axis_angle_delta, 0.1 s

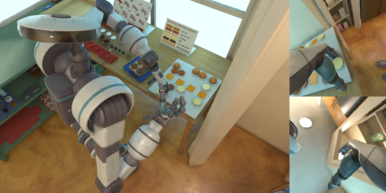R 281 -288 1309, 24 34 91, -17 -91 39, 119, tips 21 -14 152, 30 130 154, 6 130 154. L 467 -3 889, -8 22 -97, -32 92 23, 110, tips 21 7 153, 34 -123 155, 9 -123 154. Base. Camera -77 -603 1998, 32 45 -83, 77 -64 -5

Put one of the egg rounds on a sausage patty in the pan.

right position: 0.0 0.0 0.0; rotation: 0.76 -0.65 -0.06 0.1; thumb: 0.0 0.0 0.0; index: 0.0 0.0 0.0; middle: 0.0 0.0 0.0
left position: -1.7 3.1 0.0; rotation: 0.02 0.05 1.00 9.0; gripper: 11.0; thumb: 0.0 0.0 0.0; index: 0.0 0.0 0.0
base: 0.0 0.0 0.0
